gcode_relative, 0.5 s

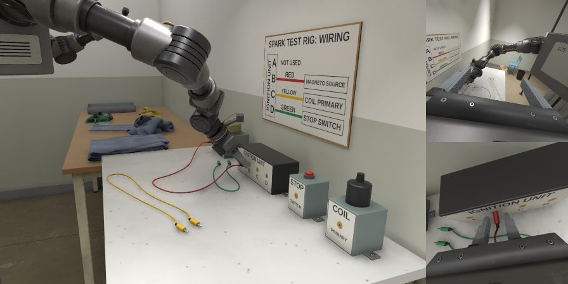R 602 -447 60, 59 -27 -77, -41 -91 0, 31. L 493 58 494, -33 -94 -9, -94 34 -5, 110. Base. Camera -162 -1102 383, 67 70 -25, 72 -69 0

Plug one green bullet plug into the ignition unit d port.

T1 G91 G1 X-15.4 Y17.6 Z31.1 A0.0 B0.0 C3.8 S30.5
